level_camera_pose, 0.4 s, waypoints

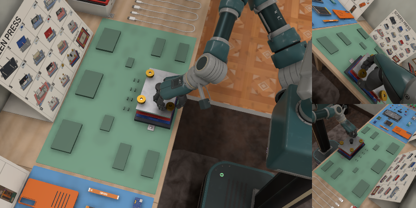R 69 966 541, 1 100 1, -100 1 2, 37, tips 15 21 124, 23 72 126, 6 73 125, -10 40 66, -21 39 59. Base. Camera 1051, 2 87 49, 100 -2 0
R517742385501600501400501502037t500500500i500500500m500500500r500500500l500500500 B500500500

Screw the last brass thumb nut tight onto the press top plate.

R517741385500600500404500471037t500499500
